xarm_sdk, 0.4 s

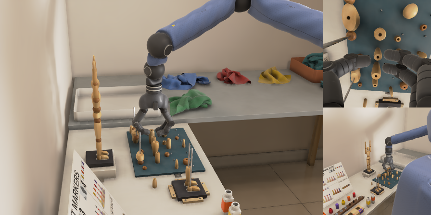R 822 -181 68, 1 0 -100, -90 -45 -1, 23, tips 0 -23 158, 15 22 160, -15 22 160. Camera 471 1027 709, 24 -89 -39, -97 -26 2
arm.set_servo_cartesian([822.4, -181.3, 67.8, -179.4, -0.4, -63.6])
arm.set_gripper_position(126)
arm.move_thumb(0.0, -23.3, 158.4)
arm.move_index(15.2, 21.8, 160.2)
arm.move_middle(-15.2, 21.9, 160.2)

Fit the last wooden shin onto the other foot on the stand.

arm.set_servo_cartesian([821.9, -180.2, 54.0, -179.5, -0.2, -63.6])
arm.set_gripper_position(128)
arm.move_thumb(0.0, -23.1, 158.4)
arm.move_index(15.2, 22.2, 160.1)
arm.move_middle(-15.2, 22.4, 160.2)
